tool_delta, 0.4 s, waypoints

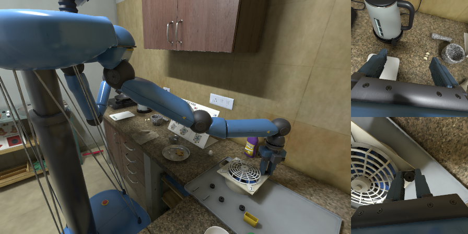R 425 504 591, -1 100 0, 100 1 0, 26. L -371 369 1318, 53 71 47, 67 0 -75, 94. Base. Camera 1326, 1 39 92, 100 -3 0

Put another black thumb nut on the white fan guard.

R501500428500500500500 L551500449 B500500500
